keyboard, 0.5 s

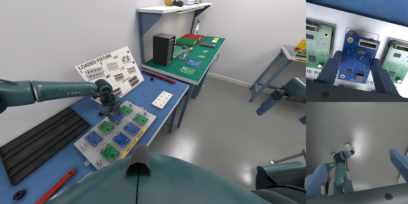R 420 267 200, 0 100 0, 96 -1 -29, 110. L -220 488 360, 0 100 -1, 56 1 83, 51. Base. Camera 536, 0 72 70, 100 0 0

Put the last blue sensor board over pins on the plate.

L> f6 w1 q1 x9
